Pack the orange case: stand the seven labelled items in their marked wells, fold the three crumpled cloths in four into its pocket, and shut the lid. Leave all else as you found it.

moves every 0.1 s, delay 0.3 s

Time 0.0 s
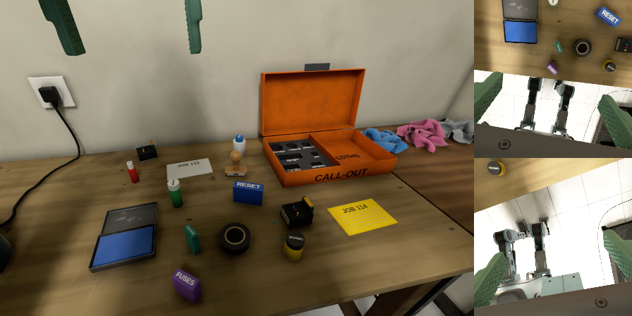C534 R564520278499600500600501510110e619484229 L475510310501600500600499510110e426492264 E495534

hold
E490500
E465501
E431502
E400503
E381504
E380504
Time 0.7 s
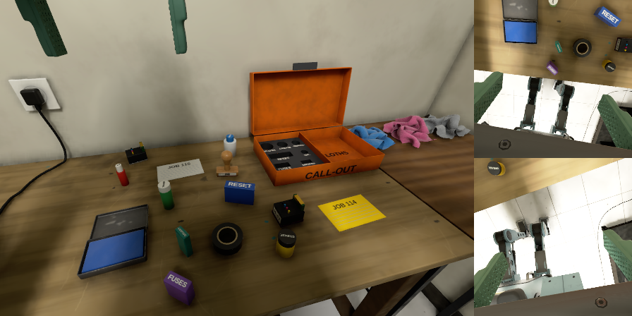C534 R559520283499600500598501517110e618484238 L469510308501600500598499518110e423492258 E490534

E396503
E428502
hold
hold
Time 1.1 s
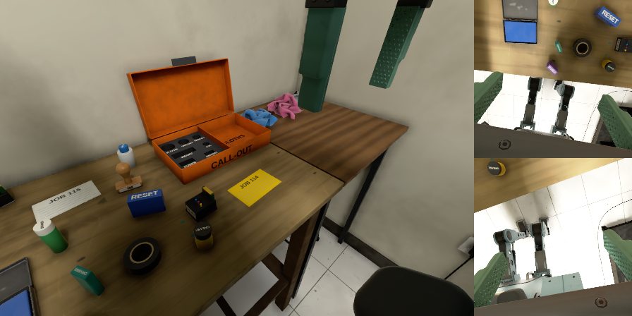C535 R526520303499600500579501562110e600484291 L435510283501600500579499562110e417492218 E462535

hold
hold
hold
hold
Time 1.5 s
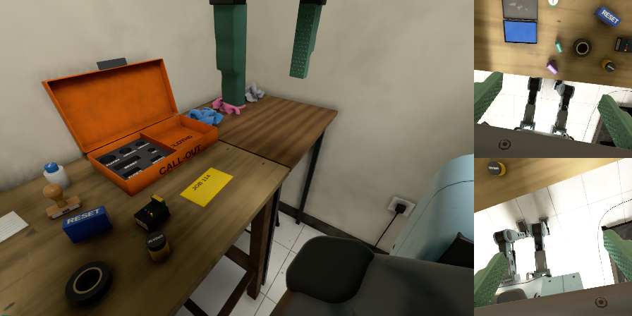C536 R512519307500600500566501575110e586484309 L425509270501600501566499575110e420492202 E451536

hold
E490506
E465522
E432541
E407557
E399562
E413553
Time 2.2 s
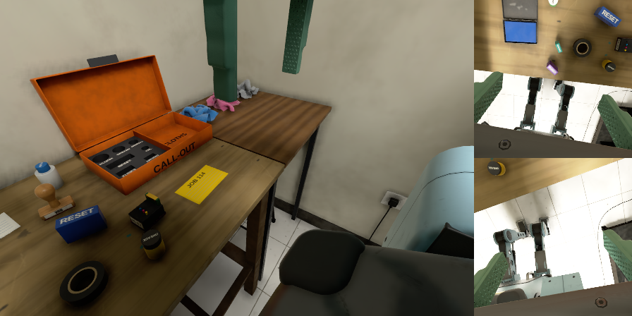C537 R508519307500600500562501578110e582483313 L423509266500600501562499578110e422491199 E449537

E444534
hold
hold
hold
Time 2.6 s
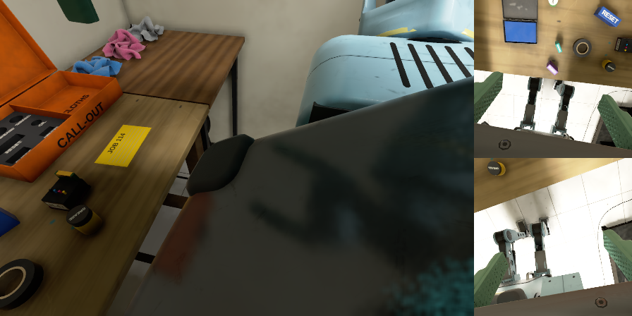C551 R476513306500600499527501596110e542478339 L414503235500600501527499596110e439486172 E426551

hold
hold
hold
E501500
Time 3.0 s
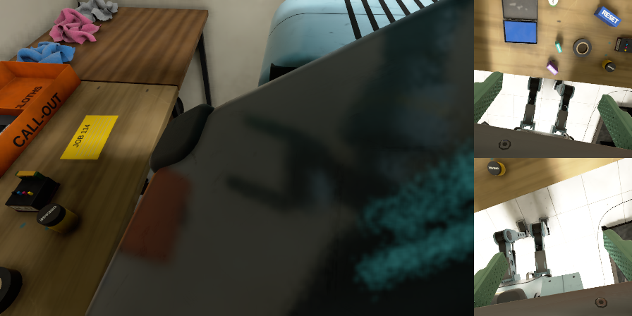C554 R469512304500600499518501598110e532477343 L414502227500600501518499598110e445484167 E420554

E515497
E542491
E575483
E607476
E631470
E645467
E648466
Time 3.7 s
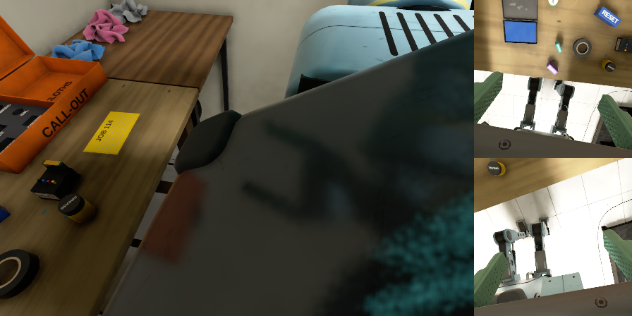C553 R480513307500600499532501595110e547477338 L415503239500600501531499595110e436485176 E429553

E638469
E616474
E585481
hold
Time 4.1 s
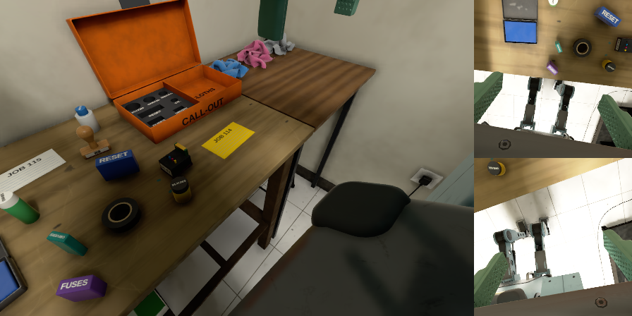C545 R527516305499600500579501561110e600480292 L435506285501600500579499561110e417488220 E463545

hold
hold
hold
hold
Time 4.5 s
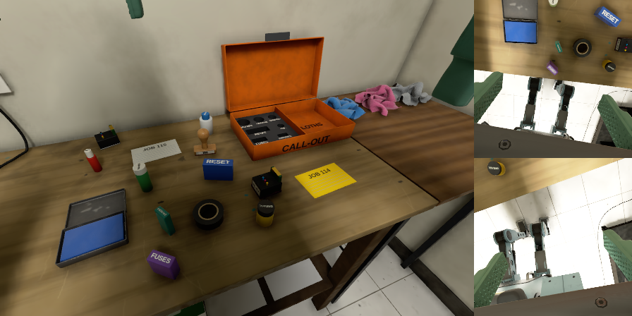C539 R556518287499600500597501523110e618482245 L464508306501600500597499523110e421490255 E487539

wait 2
E504499
E521495
E550489
E583482
E611476
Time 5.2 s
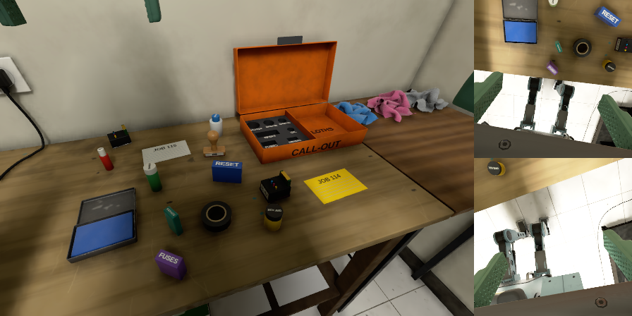C539 R558518285499600500598501520110e618482242 L467508307501600500598499520110e422490257 E489539

E627473
E626473
E609477
E578483
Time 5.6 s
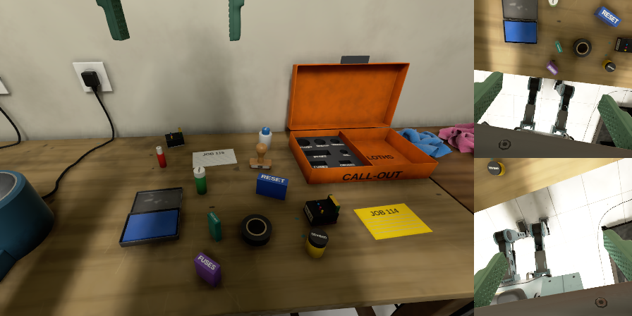C535 R572519266499600500600501491110e617484207 L491510314501600500600499491110e434492278 E505535

hold
hold
hold
hold
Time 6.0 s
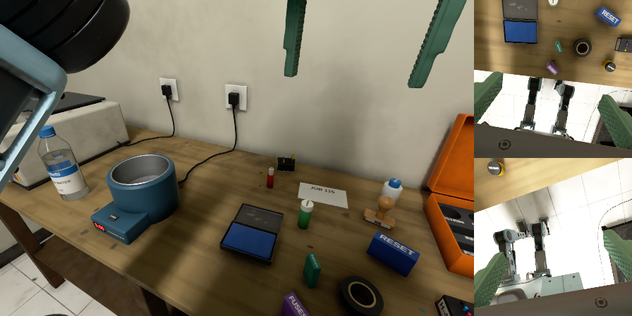C529 R582522227499600500584501445110e594486154 L533512308501600500584499445110e466494303 E533529

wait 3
E494507
E473529
E443561
E414593
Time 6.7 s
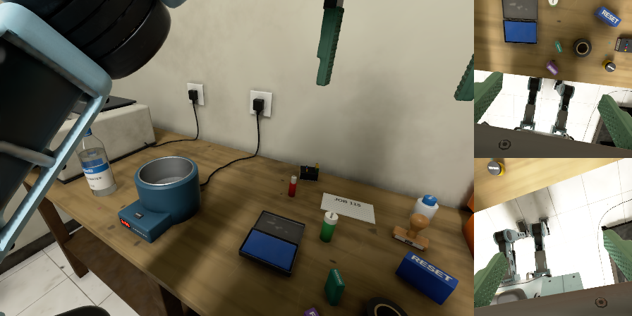C529 R582522222499600500580501440110e589487148 L539512305501600500580499440110e471495306 E537529

E396613
E393616
E408600
E437568
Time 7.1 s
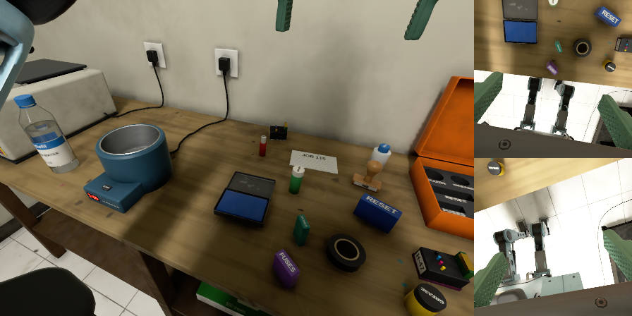C540 R581517239499600500590501456110e603482168 L523507312501600500590499456110e457490299 E526540

hold
hold
hold
hold
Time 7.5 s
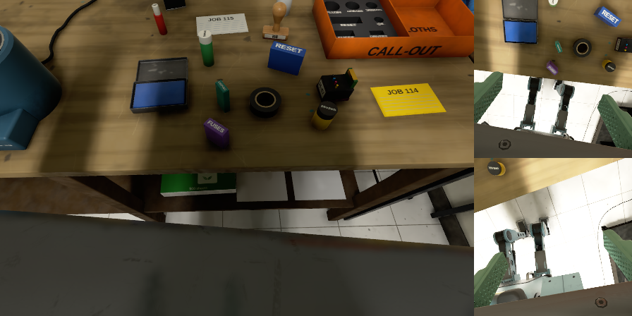C566 R570509275499600500600501496110e618473219 L487499319501600500600499496110e432481281 E503566

hold
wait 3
R500501500e501498500 L500501500e498498500
Re502495500 Le497496500
Re502493500 Le496495501
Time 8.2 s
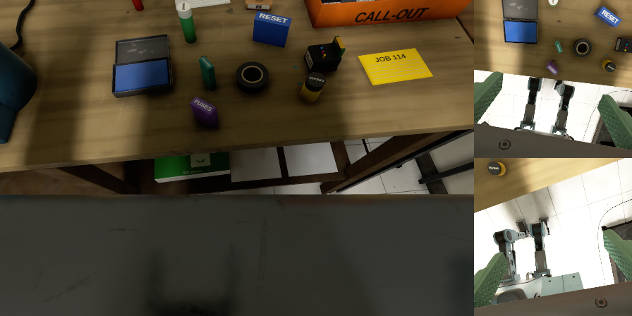C569 R568508280499600500600501501110e619472225 L483498319501600500600499501110e429480279 E500569

Re502491500 Le495494501
Re503490500 Le494492501
R500501500e504488500 L500501500e493490501
Re504487500 Le493489501
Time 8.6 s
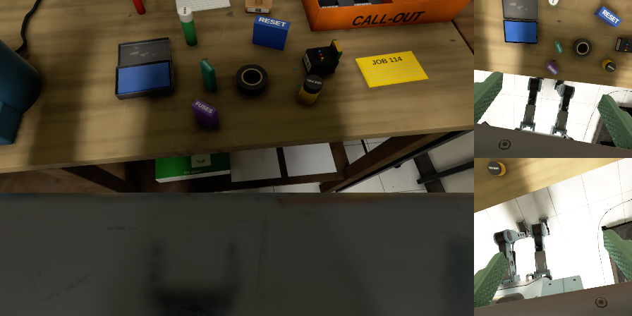C569 R568511280499600500600501501110e619473226 L483501320501600500600499501110e428481280 E500569

Re503485500 Le493489501
Re503485500 Le493489501
Re503485500 Le493488501
R501501500e503485501 Le494488501
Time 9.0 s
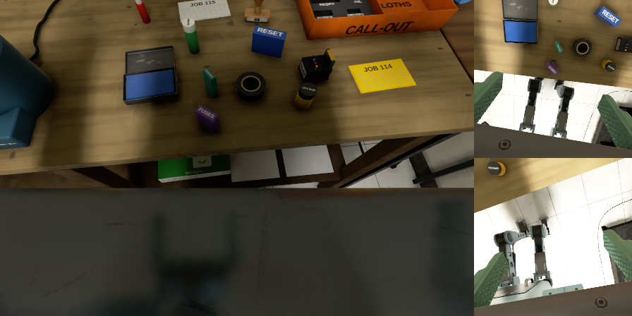C569 R568518282499600500600501500110e621476228 L483508322501600500600499501110e426485282 E500569

Re503484501 Le494488501
Re503483501 Le494488501
R500500500e502483501 Le494487501
Re502483502 Le495487500
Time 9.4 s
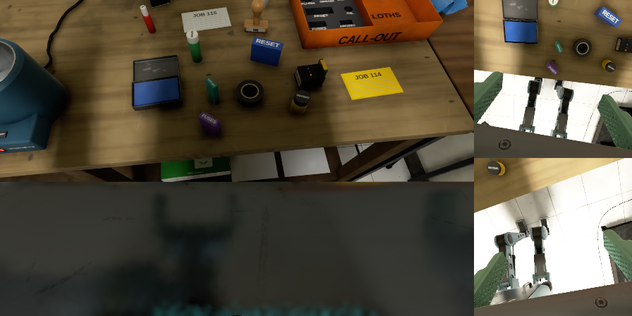C569 R568527285499600500600501500110e622478230 L483517325501600500600499501110e423488285 E500569

Re501483502 Le496487500
R500499499e501485501 Le496489500
Re501487501 L500500500e497491500
Re500490501 L500499500e498493500
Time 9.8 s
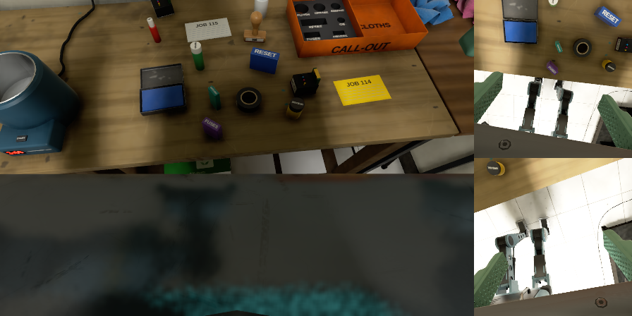C569 R568537288499600500600501500110e623480234 L483527327501600500600499501110e421492288 E500569

Re500492501 Le499494499
R500499500 L500499499
hold
hold
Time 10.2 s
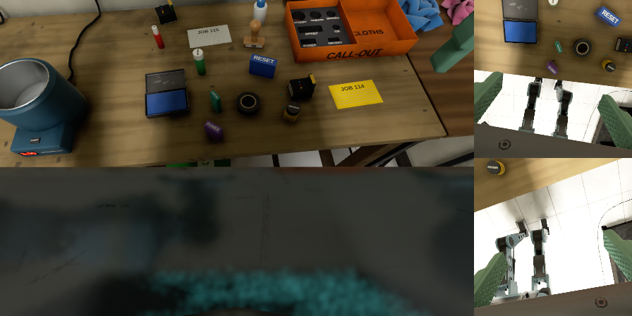C569 R568543289499600500600501500110e623480237 L483533330501600500600499501110e419494290 E500569

hold
hold
hold
E499495
E492476
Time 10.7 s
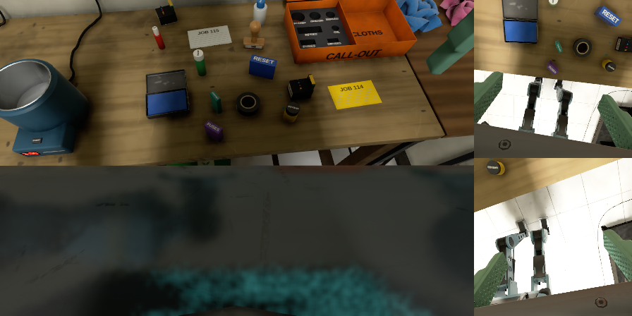C569 R568543290499600500600501500110e623480237 L483534330501600500600499501110e419494290 E500569

E482446
E473420
E470410
E474423
E484452
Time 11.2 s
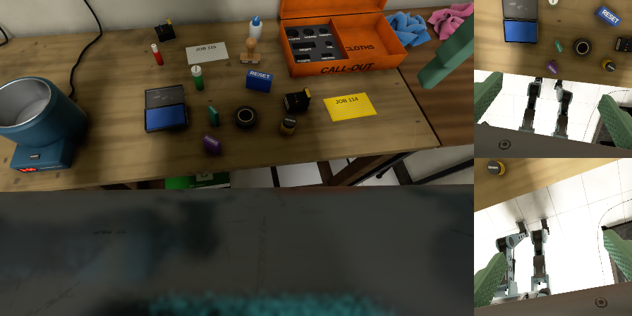C564 R566545290499600500600501503110e623481239 L480535328501600500600499504110e418495286 E498564

hold
hold
hold
hold
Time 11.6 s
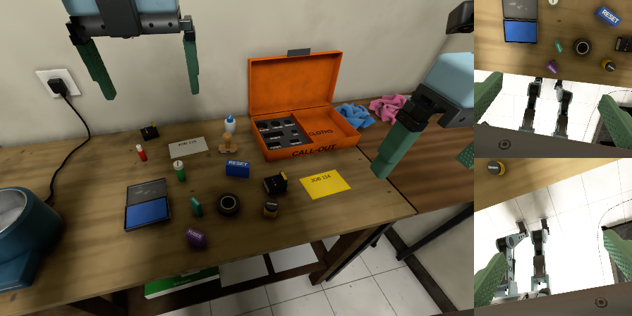C545 R560552293499600500599501514110e622488248 L470542320501600500599499515110e412502272 E492545

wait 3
L501500500500500499500
L502500500500499498500
L505501499499498496500
L508501498499498494500e496500499
L510500497499497491500e494498497
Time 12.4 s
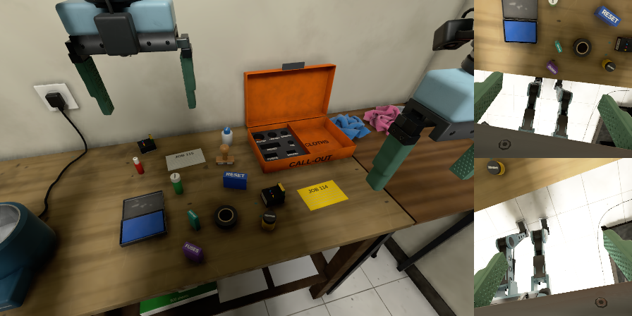C543 R559552293499600500599501515110e621489249 L469542320501600500599499516110e412503271 E491543

L512499497499495489500e493500497
L515500497498494488500e493503498
L518497496497494486500e492503498
L519495495496492484500e490503497
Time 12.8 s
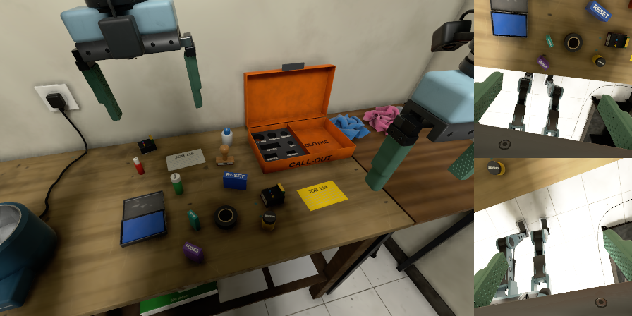C543 R559553293499600500599501515110e621489249 L473543319510599499598490519110e410503270 E491543

L521493495495491482500e489505497
L522490495494490480500e488505496
L522485495493488479500e487504495
L522481496491486478500e486506495
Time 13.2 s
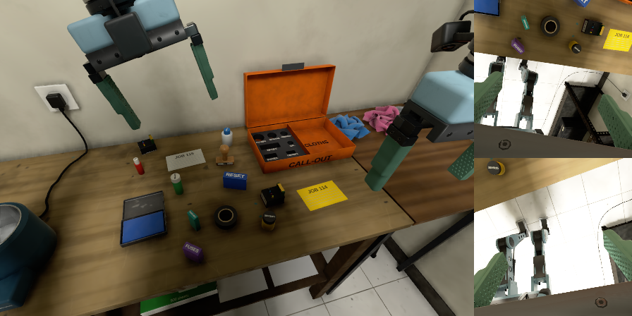C543 R559553293499600500599501515110e621489249 L480542317531595497591472530110e407505270 E491543

L522478497489485476500e485508495
L519474499487484475500e484508494
L516469501485483474500e484507493
L512465505484482473500e484507492
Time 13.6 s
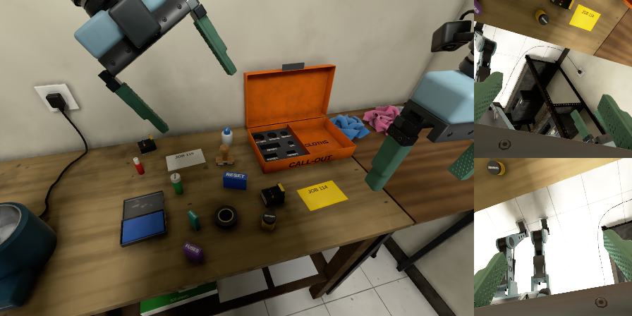C543 R559553293499600500599501515110e621489249 L490536315559581496572450549110e401507268 E491543

L508463508482481472500e483508491
L502461512479480472500e484507491
L495461516477479472500e483508490
L487463520475478471500e482511490
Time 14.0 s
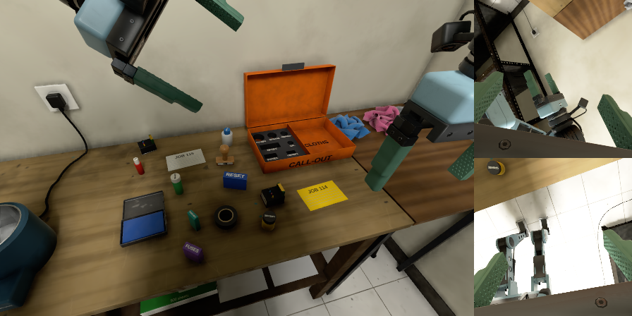C543 R559553293499600500599501515110e621489249 L497523316586551500534443575110e395510265 E491543

L480465524473478470500e482511489
L473470528472478470500e484510489
L466476531471478471500e484512489
L459485532469478471500e484512488
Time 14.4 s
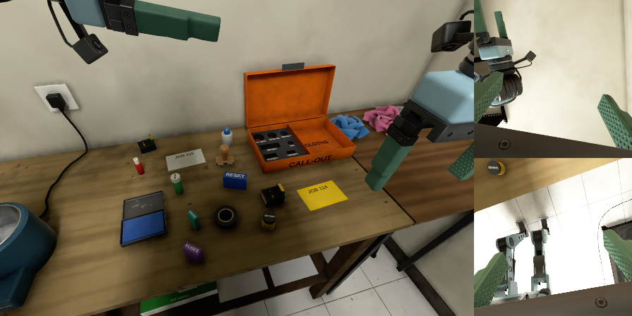C543 R559553293499600500599501515110e621489249 L495506323597514518487469594110e387513260 E491543

L453493531468478470500e484510486
L449504530468478470500e484511485
L446513528467478471500e485511485
L445524524467478472500
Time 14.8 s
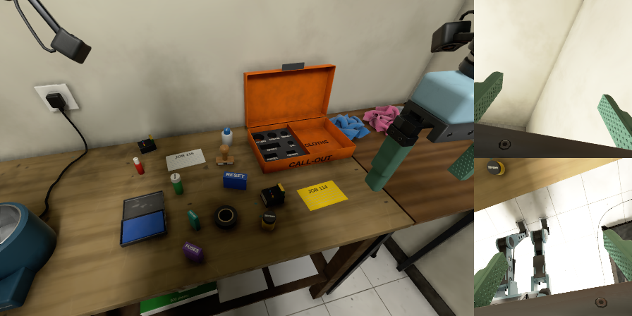C543 R559553293499600500599501515110e621489249 L480495335586488549454525585110e380518255 E491543

L445532517467478473500
L444540510466477474500
L446544501467477476500
L449548493468477478500
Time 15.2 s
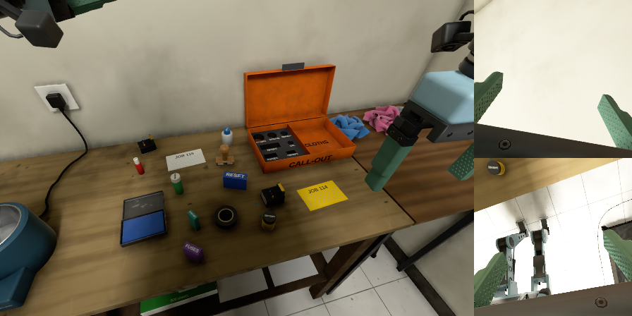C543 R559553293499600500599501515110e621489249 L457501347558488580457579543110e374523249 E491543

L451550485469477479500
L454549477470478481500
L458547469471478483500
L463545463472479485500
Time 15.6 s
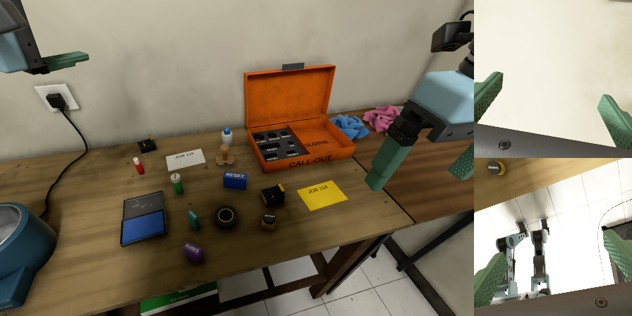C543 R559553293499600500599501515110e621489249 L434520348528517594487598487110e368526241 E491543

L469543458473480486500
L474540454473481488500
L478535452474483490500
L482531450476485491500
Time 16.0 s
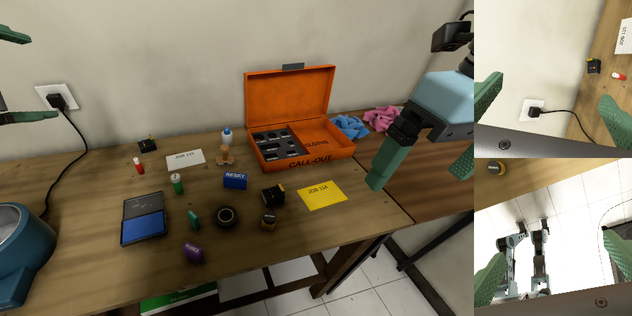C543 R559553293499600500599501515110e621489249 L416541335508552585523582448110e364529231 E491543

L485527450477486493500
L488523451478487494500
L491519453479488495500
L493515455481490496500
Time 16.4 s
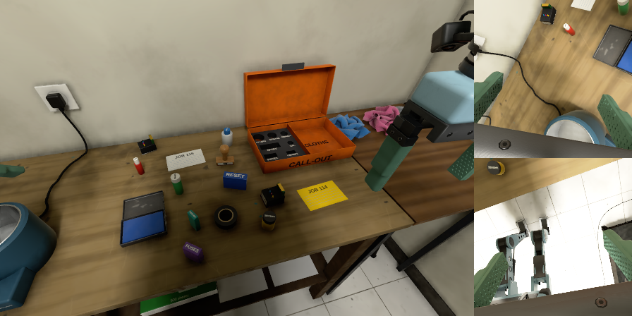C543 R559553293499600500599501515110e621489249 L406557314500580560551552431110e361533223 E491543

L494512458483492497500
L495509461484493498500
L496507465486494499500
L497505470488495499500
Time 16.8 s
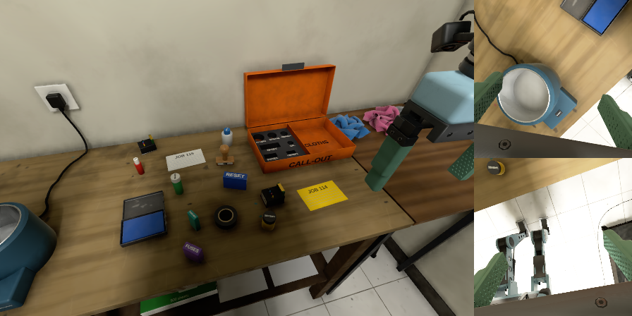C543 R559553293499600500599501515110e621489249 L402566293499594533567525430110e359536216 E491543

L498503475489496499500
L499502479491497499500
L499502484493498499500
L499501488495499500500
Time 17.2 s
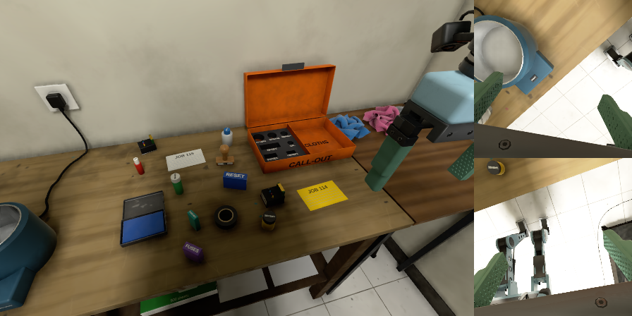C543 R559553293499600500599501515110e621489249 L400569278499599512574509433110e358538211 E491543

L499500493497499500500
hold
hold
L500500500
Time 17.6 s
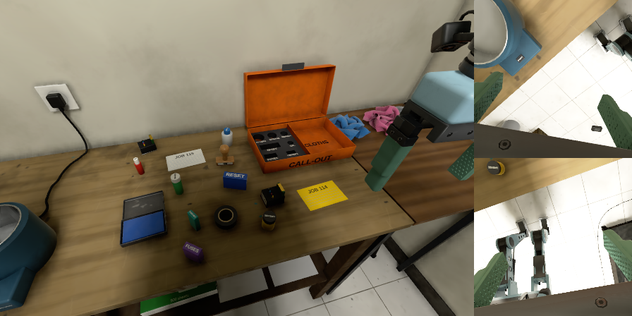C543 R559553293499600500599501515110e621489249 L400570270500600501576501435110e358539210 E491543

hold
R502500501
R505500502501502501500
R508500503501504501500
R511500504502504502500
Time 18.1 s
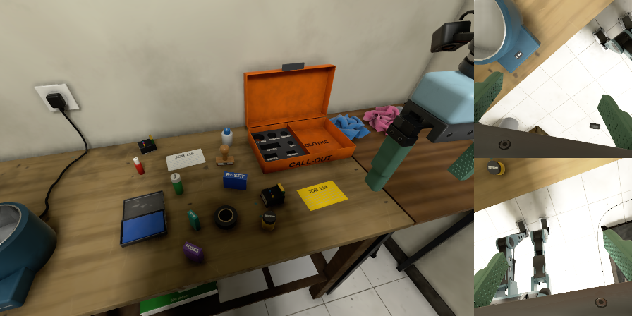C543 R559553293499600500599501515110e621489249 L399570269500600500576500436110e358539209 E491543

R513500505502505502500e510507490
R515501505502507502500e510506488
R517502506503508503500e513510488
R519503506503508504500e516514488
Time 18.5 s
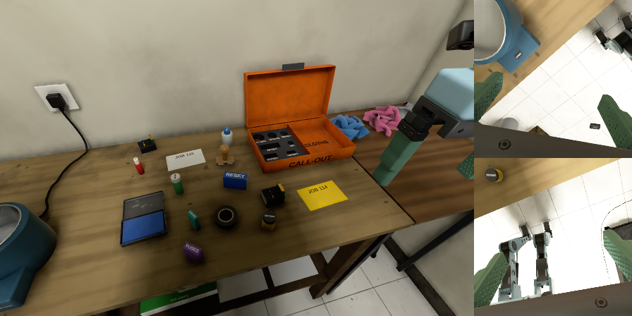C543 R563553294497600502599503510110e624491247 L399570269500600500576500436110e358539209 E491543

R521505506502509504500e516517488
R521507506502509504500e517519488
R521508506503509505500e517522488
R520510506503510506500e518525488
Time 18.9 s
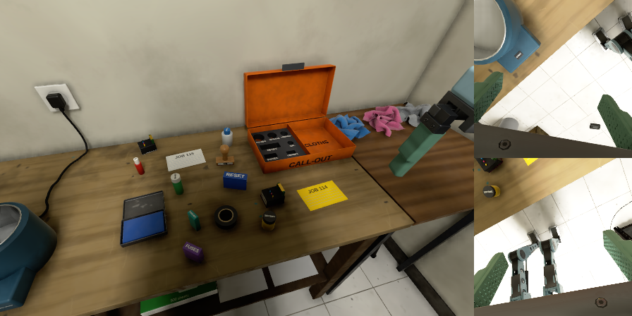C543 R571554297492599506600508498110e630496242 L399570269500600500576500436110e358539209 E491543

R519514505502510506500e517528490
R516516505501509506500
R513518506501508507500
R509520507501507507500e514536498
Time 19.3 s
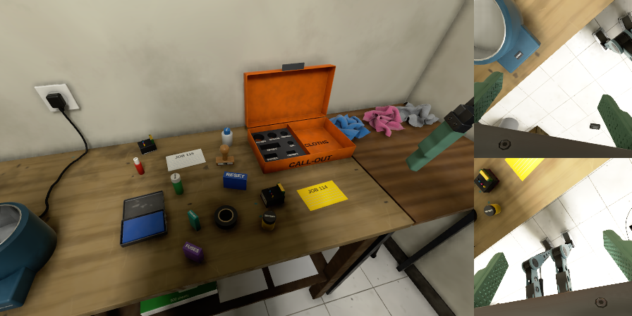C543 R579558300485598512597517484110e638506237 L399570269500600500576500436110e358539209 E491543

R504523507500506507500e512537503
R499524508500504507500e509537507
R493525509500503507500e506537511
R488526509499502506500e504538515
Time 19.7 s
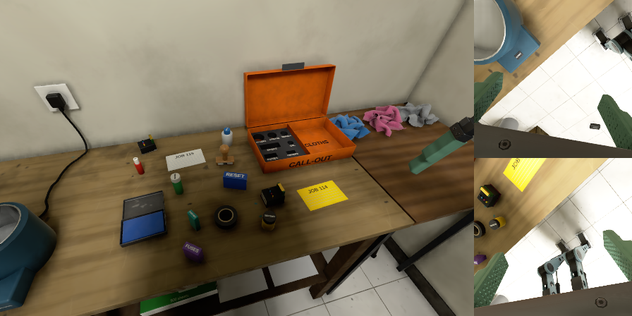C543 R584566302476596515593527473110e645520234 L399570269500600500576500436110e358539209 E491543

R482524509499500506500e502536518
R477523509500499505500
R472522509500498504500e495532526
R467521509500496503500e491527531
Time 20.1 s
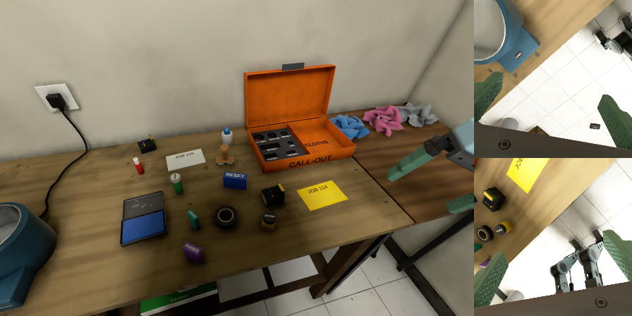C543 R580577306467593515588536470110e648537239 L399570269500600500576500436110e358539209 E491543

R464517509501494502500e488522533
R461516507502493500500e485520535
R461514505502493499500e483514535
R462512504503493498500e482507534
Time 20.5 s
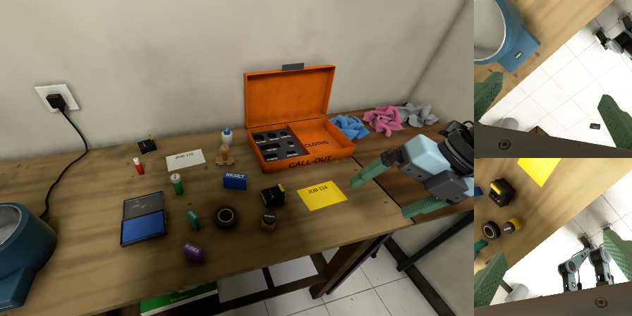C543 R568586310461591513587541474110e645550250 L399570269500600500576500436110e358539209 E491543

R462510503503492497500e480503535
R463508502504491496500e478499534
R466507501505491495500e477496532
R469506500506492494500e477491530
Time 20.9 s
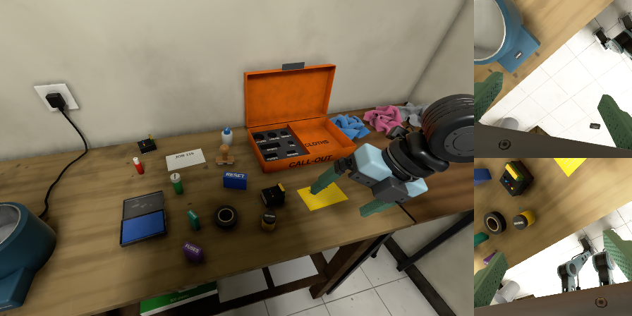C543 R551592313462592512591539485110e638556265 L399570269500600500576500436110e358539209 E491543

R472506500506492494500e478489527
R476505500506493493500e477486525
R480504500507493493500e477484522
R482504500507493493500e479483519
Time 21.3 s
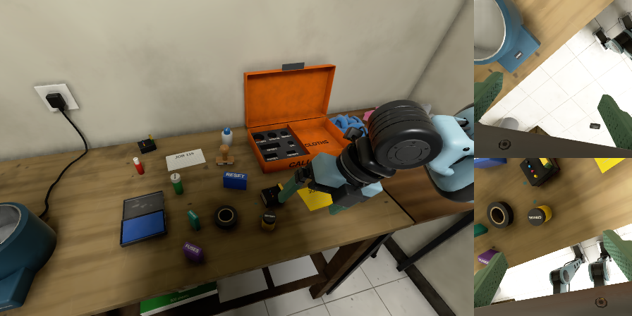C543 R536595313469594515595532500110e628555280 L399570269500600500576500436110e358539209 E491543

R485504501507494493500e479483517
R489503502507495493500e481482514
R492503502506495493500e481484512
R493501502506496493500e484482510
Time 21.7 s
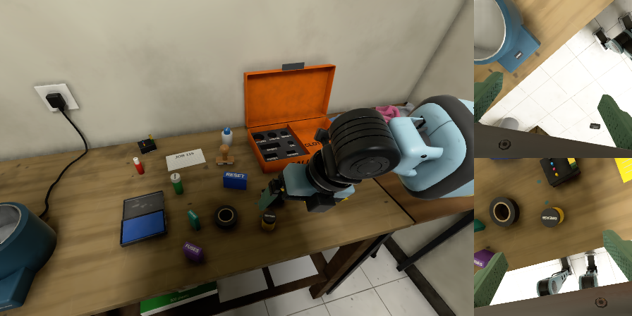C543 R527597313477595522597521513110e618548290 L399570269500600500576500436110e358539209 E491543

R495501502506497494500e485484508
R496501503505497495500e489485506
R498502502504497496500e491490504
R498499502504498497500
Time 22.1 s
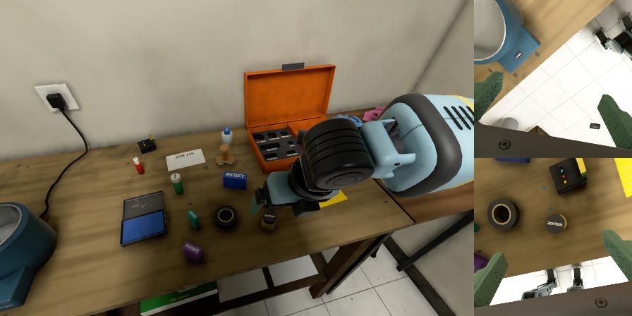C543 R524598314485594530597508521110e610541295 L399570270500600500576500436110e358540210 E491543

R499500502503499498500e494493502
R500502501501499498500
hold
hold
